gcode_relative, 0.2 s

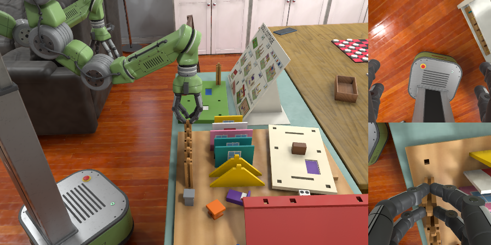R 305 -531 122, -11 -9 -99, 63 -78 0, 0, tips 18 -6 147, 18 7 147, -18 12 147, -18 -13 147. L 400 124 128, 0 0 -100, 17 -98 0, 126, tips 18 74 147, 18 -74 147, -18 -74 147, -18 74 147. Base. Camera -278 -1128 679, 56 60 -57, 71 -71 -4

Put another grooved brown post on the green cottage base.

T1 G91 G1 X-0.2 Y0.8 Z4.3
T1 M100 (thumb) 0.0 -0.5 -1.7
T1 M100 (middle) 0.0 -1.0 -1.1
